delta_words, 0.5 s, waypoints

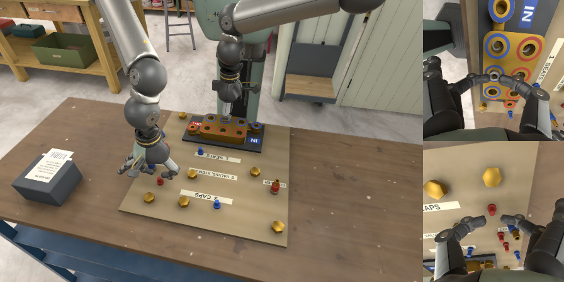R -165 570 429, -3 100 1, -97 -3 26, 23, tips 0 -22 129, 23 102 129, 0 19 130, -23 102 129. L 47 543 658, 0 100 2, -23 2 -97, 13, tips 0 18 129, 23 -93 137, 0 -13 131, -23 -93 137. Base. Camera 618, -1 71 70, 100 2 0

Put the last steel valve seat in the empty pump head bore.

R down 22 away 1 tipaway 0 close 1t500500500i500500500m500500500r500499501 L left 10 down 10 away 1 ccw 1 close 13t500499499i500500500m500503499r500500500 B500500500
